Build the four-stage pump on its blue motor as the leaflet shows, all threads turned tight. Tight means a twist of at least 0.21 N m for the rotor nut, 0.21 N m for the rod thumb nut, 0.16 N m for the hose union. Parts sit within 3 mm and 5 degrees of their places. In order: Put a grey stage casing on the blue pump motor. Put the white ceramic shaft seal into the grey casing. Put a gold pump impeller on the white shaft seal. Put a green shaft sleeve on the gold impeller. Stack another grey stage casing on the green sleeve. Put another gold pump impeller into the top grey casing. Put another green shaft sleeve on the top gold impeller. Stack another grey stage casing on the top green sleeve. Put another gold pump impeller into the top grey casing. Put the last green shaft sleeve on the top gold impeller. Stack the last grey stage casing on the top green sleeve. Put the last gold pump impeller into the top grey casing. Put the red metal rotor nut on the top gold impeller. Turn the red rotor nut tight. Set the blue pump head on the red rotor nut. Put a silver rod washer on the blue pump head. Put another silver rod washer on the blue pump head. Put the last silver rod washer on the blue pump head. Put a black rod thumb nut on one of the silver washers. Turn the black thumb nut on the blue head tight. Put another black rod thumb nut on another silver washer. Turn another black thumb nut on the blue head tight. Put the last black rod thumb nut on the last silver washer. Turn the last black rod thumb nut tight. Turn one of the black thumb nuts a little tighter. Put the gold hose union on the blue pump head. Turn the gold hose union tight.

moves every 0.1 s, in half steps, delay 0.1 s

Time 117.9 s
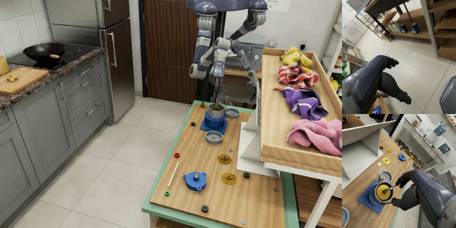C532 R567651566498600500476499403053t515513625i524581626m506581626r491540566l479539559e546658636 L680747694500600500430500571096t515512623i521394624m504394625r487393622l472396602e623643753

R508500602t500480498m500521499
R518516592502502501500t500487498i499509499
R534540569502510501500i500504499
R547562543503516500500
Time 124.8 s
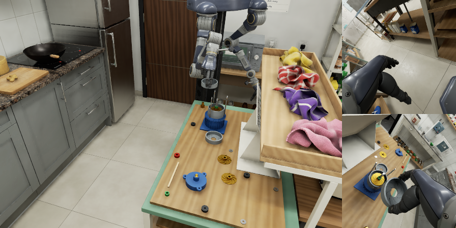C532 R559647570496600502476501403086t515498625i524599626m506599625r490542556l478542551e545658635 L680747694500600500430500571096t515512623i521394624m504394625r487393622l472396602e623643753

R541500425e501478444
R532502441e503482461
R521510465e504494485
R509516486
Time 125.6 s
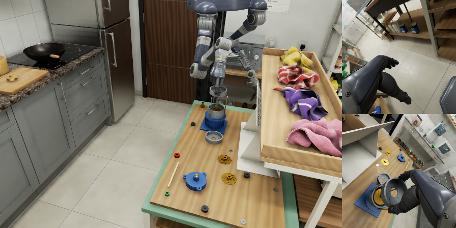C532 R566650556496600501476500403086t515498625i524599626m506599625r490542556l478542551e546654627 L680747694500600500430500571096t515512623i521394624m504394625r487393622l472396602e623643753

R502500501499500502500
R502502501
R502504501
R502508501
R500512503
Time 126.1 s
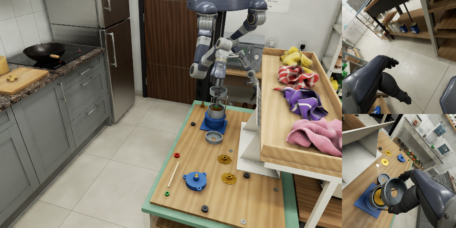C532 R566651555496600501476500403086t515498625i524599626m506599625r490542556l478542551e546655627 L680747694500600500430500571096t515512623i521394624m504394625r487393622l472396602e623643753

R497514503
R499514502
R500516503t499514501r499501500
R500526503
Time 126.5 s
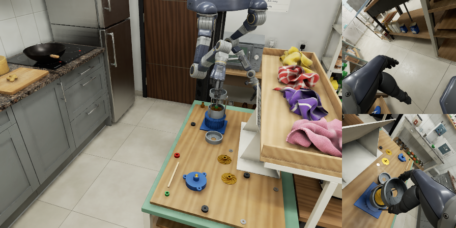C532 R566655555496600501476500403086t515498625i524599626m506599625r490542556l478542551e546656631 L680747694500600500430500571096t515512623i521394624m504394625r487393622l472396602e623643753

R499536502
R500544503
R502548501
R500548500
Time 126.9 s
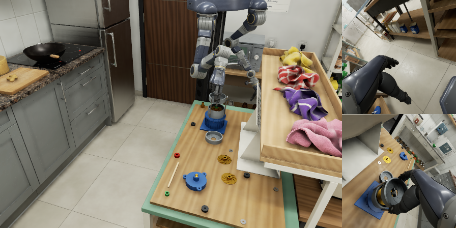C532 R567663555496600501476500403086t514498625i524599626m506599625r489543556l478542551e548659638 L680747694500600500430500571096t515512623i521394624m504394625r487393622l472396602e623643753

R499544502
R499532502
R499518502t501511501i500494501m501495500
R499506502t500504500i500498500m500498500
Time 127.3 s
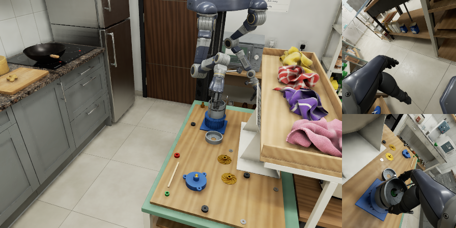C532 R566672555496600501476500403086t514498625i524599626m506599625r489543556l478542551e549661642 L680747694500600500430500571096t515512623i521394624m504394625r487393622l472396602e623643753

R500500503t500499500i500501500m500501500
Rt500498500i500502500m500502500
Rt500497500i500503500m500503500
Rt500497500i500504499m500504500
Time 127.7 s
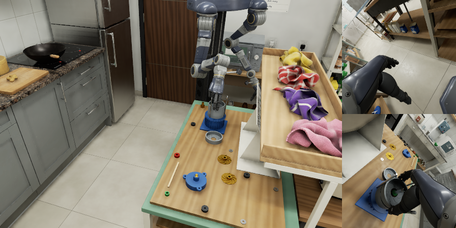C532 R567673555496600501476500403090t514495624i524601626m506600625r489543556l478542551e549661643 L680747694500600500430500571096t515512623i521394624m504394625r487393622l472396602e623643753

Rt501493499i500504499m500506500r500499502l501498502
Rr500498506l500499503
Rr500499504l501498506
hold
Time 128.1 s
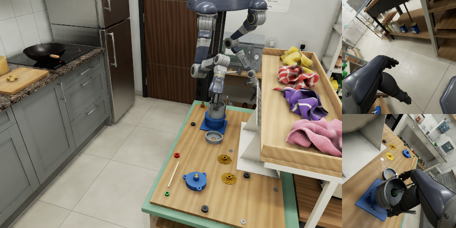C532 R567673555496600501476500403096t515489623i524605624m506606625r490541559l478540553e549661643 L680747694500600500430500571096t515512623i521394624m504394625r487393622l472396602e623643753

Rr500500502l500500503
Ri500501500l500500502
R499500502r500500502
Rr500500502
Rr500500502l501500501
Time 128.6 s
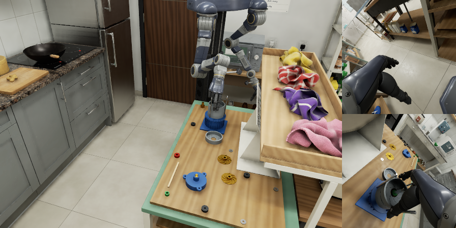C532 R566673555496600501476500403096t515488623i524605625m506607625r490541563l478539558e549661643 L680747694500600500430500571096t515512623i521394624m504394625r487393622l472396602e623643753

R499496502r500500502
R500486503
R500472503r500499501
R500450500
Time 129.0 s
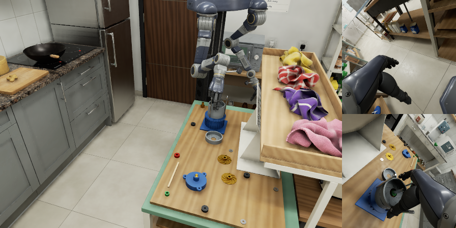C532 R567670555496600501476500403096t515488623i524605625m506607625r490541565l479539559e549660641 L680747694500600500430500571096t515512623i521394624m504394625r487393622l472396602e623643753

R500430500r500499501
R501424498e485476442
R504434495500498500500t500504501i500495501m500495500
R502454491500492500500t500511501i500488500m500487500
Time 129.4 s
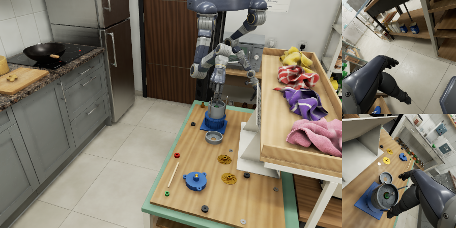C532 R567655554496600500476499403096t515489623i524603625m506606625r490540566l479539559e546656630 L680747694500600500430500571096t515512623i521394624m504394625r487393622l472396602e623643753

R506470487501486498500i500489500
R510478478500478497500t500513500m500488500
R514480470500470497500t500512500i500491499m500488500
R516482464500468497500t500513500i500488500m500488500
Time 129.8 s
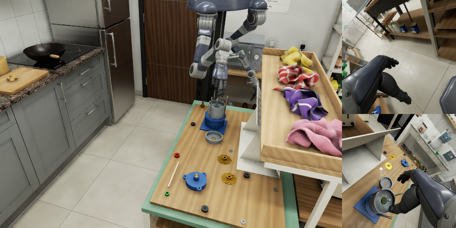C532 R569650549497600500492500400070t515504624i524590625m506589625r490540566l479539559e545652623 L680747694500600500430500571096t515512623i521394624m504394625r487393622l472396602e623643753

R517482463500468497500t500513500i500488500m500488500
R516482467498468496500t500511500i500488500m500488500
R516484471498472496500t500510500i500488500m500488500
R511488480500482497500t500509500i500493500m500490500
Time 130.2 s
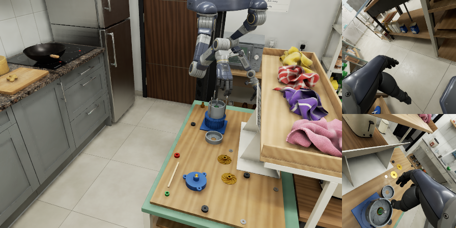C532 R573646541499600500516500401040t515519624i524574625m506574625r490540566l479539559e543648617 L680747694500600500430500571096t515512623i521394624m504394625r487393622l472396602e623643753

R506492489500490497500t500504500i500495500m500495500
R503496497498494499500t500503500i500497500m500497500
Rt500499500i500499500m500499500
R499498502500500500500t500505499i500497499m500497499r500500499l500500499
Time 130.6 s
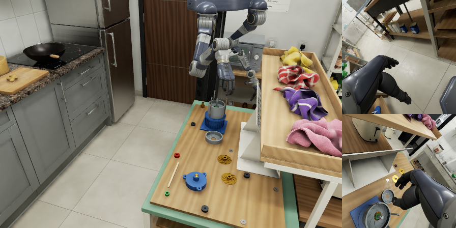C532 R574645539500600500521500402030t515523624i524568625m506568625r490540566l479539559e543647616 L680747694500600500430500571096t515512623i521394624m504394625r487393622l472396602e623643753

Rt500502500i500499500m501500500r500501500l500500501
Rt500504500i500498500m500498500l501500500
Rt501508498i499496499m500497499r500501498l500500498 B497497502
Rt500499500i500501500m500501500r500499500l500499500 B491491506
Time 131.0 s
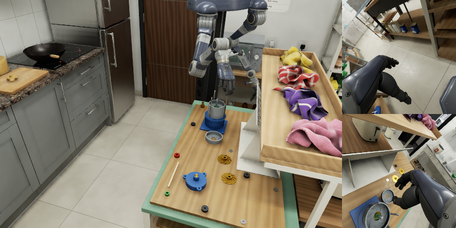C532 R574645539500600500521500402023t515528624i524566625m506566625r490541565l479539559e543646616 L679747694500600500430500571096t515512623i521394624m504394625r487393622l472396602e623643754

Rt500498500r500499501l500500501 B484484511
B477477514
B471471518
B467467521
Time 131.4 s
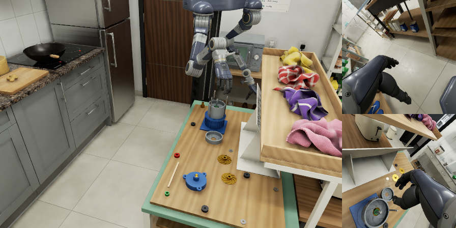C532 R568645543500600500525500403026t515526624i524568625m507568625r490540566l479539560e533647618 L667747702500600500427500568096t515512623i521394624m504394625r487393622l472396602e608643759

B463462524
B459458527
B456455529
B455453530
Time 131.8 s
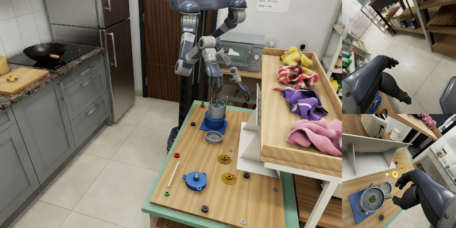C532 R557645548500600500533500406027t515526624i524568625m507568625r490540566l479539560e516647620 L643747715500600500421500562096t515512623i521394624m504394625r487393622l472396602e579643767

B453451531
B452451532
B453452531
B455453530
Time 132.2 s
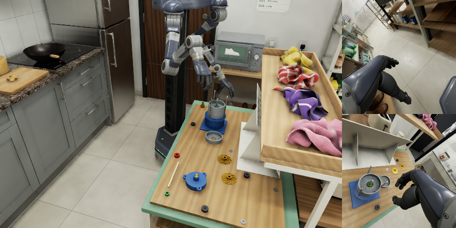C532 R542645553500600500542500409027t515526624i524568625m507568625r490540566l479539560e496646621 L612747727500600500416500554096t515512623i521394624m504394625r487393622l472396602e544643773

B457455528
B460459526
B464463524
B468468521
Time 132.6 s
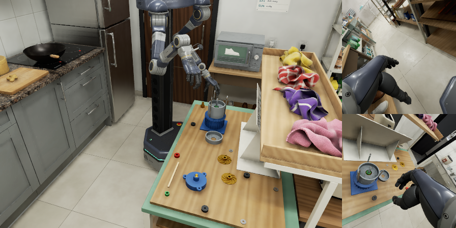C532 R531645556500600500548500413027t515526624i524568625m507568625r490540566l479539560e482646620 L588747735500600500412500548096t515512623i521394624m504394625r487393622l472396602e520643775

B473473518
B479479514
B485485510
B491492505
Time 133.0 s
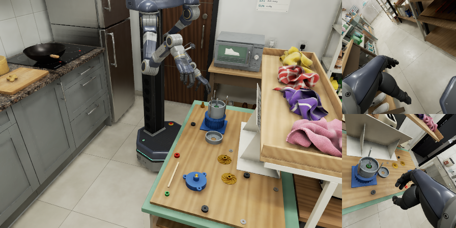C532 R523645558501600500553500415027t515526624i524568625m507568625r490540566l479539560e470646619 L571747739500600500410500543096t515512623i521394624m504394625r487393622l472396602e500643776

hold
hold
hold
hold
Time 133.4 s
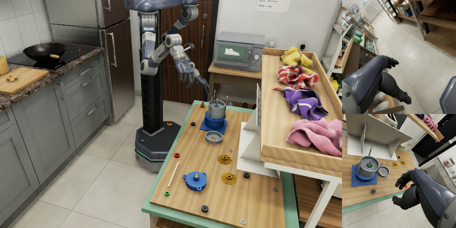C532 R524645558500600500553500415027t515526624i524568625m507568625r490540566l479539560e468646619 L570747740500600500410500543096t515512623i521394624m504394625r487393622l472396602e496643776

hold
hold
hold
hold
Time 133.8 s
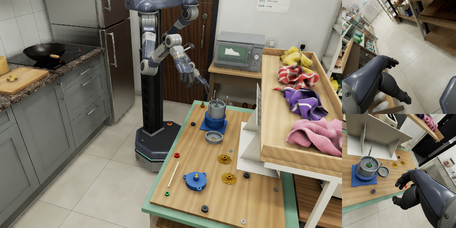C532 R523645558500600500553500415027t515526624i524568625m507568625r490540566l479539560e468646619 L569747739500600500410500543096t515512623i521394624m504394625r487393622l472396602e496643776

hold
B500499500
B501495502
B503488506
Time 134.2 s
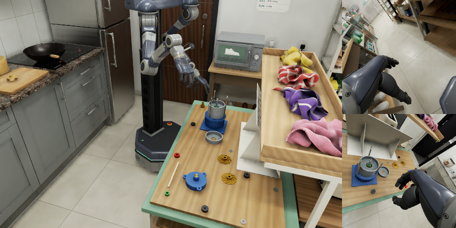C532 R523645558500600500553500415027t515526624i524568625m507568625r490540566l479539560e468646618 L569747739500600500410500543096t515512623i521394624m504394625r487393622l472396602e495643775

R496500499 B505480510
B507472513
B509466516
B511460518
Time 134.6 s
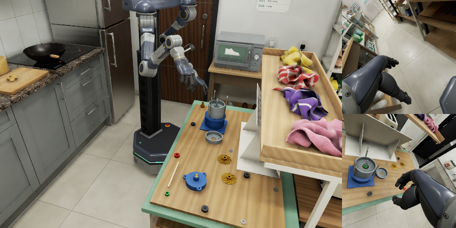C532 R524645551500600500556500417027t515526624i524568625m507568625r490540566l479539560e466647611 L564747733500600500408500540096t515512623i521394624m504394625r487393622l472396602e490643769

B512455521
B514450524
B515445526
B516441527
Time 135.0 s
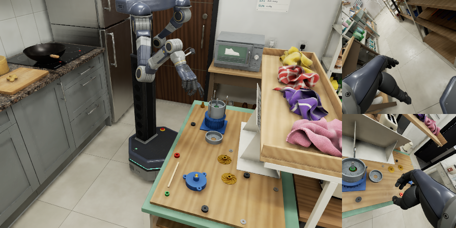C532 R526645532500600500562500422027t515526624i524568625m507568625r490540566l479539560e464647586 L552747717500600500405500532096t515512623i521394624m504394625r487393622l472396602e474643745

B516438529
B517436530
B518435531
B518435531
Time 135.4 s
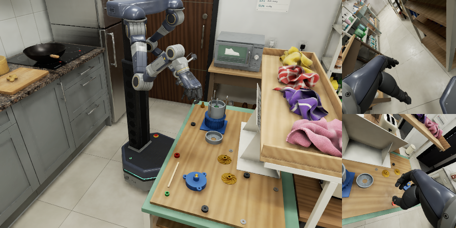C532 R529645510500600500569500428027t515526624i524568625m507568625r490540566l479539560e463646558 L538747697500600500403500524096t515512623i521394624m504394625r487393622l472396602e459643718

B518435531
B518436530
B517437529
B516440528
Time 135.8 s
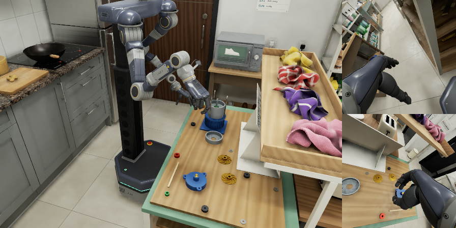C532 R536645488500600500576500435027t515526624i524568625m507568625r490540566l479539560e465646530 L527747675500600500401500514096t515512623i521394624m504394625r487393622l472396602e446643689

B515443527
B514448525
B513453522
B511458520
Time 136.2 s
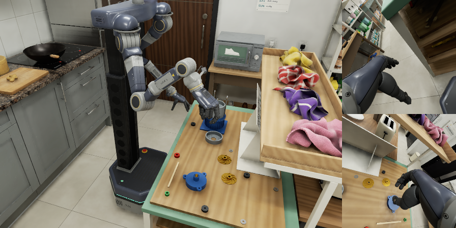C532 R542645470500600500581500441027t515526624i524568625m507568625r490540566l479539560e469646508 L520747657500600500400500507096t515512623i521394624m504394625r487393622l472396602e438643664

B509463517
B508470514
B506477511
B504484508
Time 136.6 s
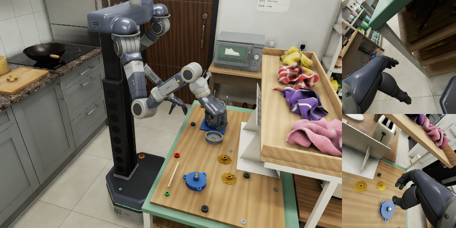C532 R547645461500600500583500444027t515526624i524568625m507568625r490540566l479539560e471647497 L516747646500600500400500503096t515512623i521394624m504394625r487393622l472396602e434643652

B502491504
hold
hold
hold
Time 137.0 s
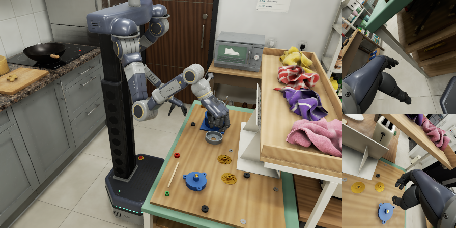C532 R548645459500600500584500445027t515526624i524568625m507568625r490540566l479539560e473647492 L515747644500600500400500501096t515512623i521394624m504394625r487393622l472396602e433643647

hold
hold
hold
hold
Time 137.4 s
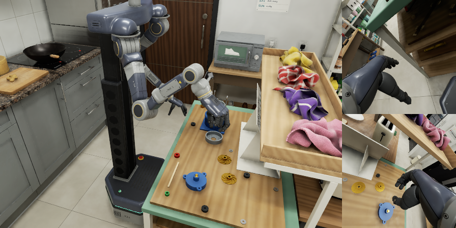C532 R548645459500600500584500445027t515526624i524568625m507568625r490540566l479539560e472647492 L515747644500600500400500501096t515512623i521394624m504394625r487393622l472396602e433643647

hold
R502510501
R508524499
R518546494
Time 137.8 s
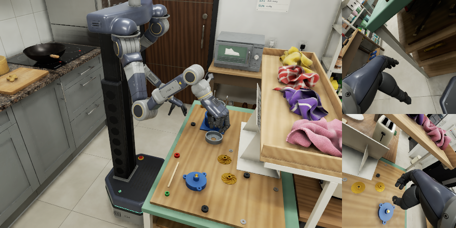C532 R549648459500600500584500445027t515526624i524568625m507568625r490540566l479539560e472647493 L515747644500600500400500501096t515512623i521394624m504394625r487393622l472396602e433643647

R526568490
R531582487
R534588487
R535590485498498499500
